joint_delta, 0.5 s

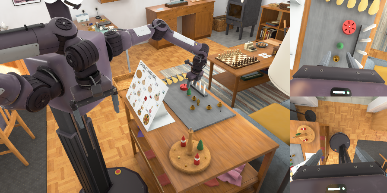R joints 163 47 -116 138 -75 54 -154, 292 -163 1242, 0 0 -100, -50 -87 0, 110. L joints 91 72 -127 59 -70 9 51, 344 649 891, -23 13 -96, 49 87 -1, 50. Torso joints 814. Base. Camera 690 -514 1651, -43 70 -57, 88 47 -9

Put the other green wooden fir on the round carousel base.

R500500500500501499501500 L495504499485508505478500 T501 B500500500
